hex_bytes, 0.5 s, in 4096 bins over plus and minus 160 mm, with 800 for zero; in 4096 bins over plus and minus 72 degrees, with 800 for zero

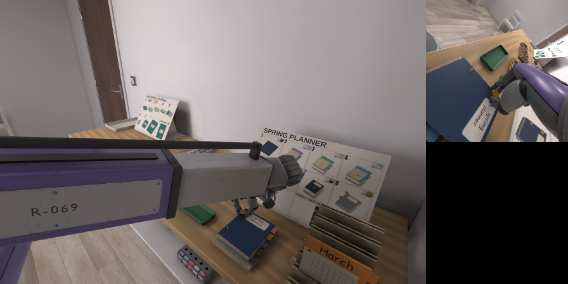R 103 463 511, 4 99 9, -84 -2 54, 13, tips 14 33 121, 23 60 122, 6 62 123, -8 28 66, -16 31 57. Base. Camera 517, 0 38 92, 100 -1 0

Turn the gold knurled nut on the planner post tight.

7FB8198028AF7E2E6FFFF80C8317EA7FF7DC7FA8087DD7F07FA80E7FB800800800800800800
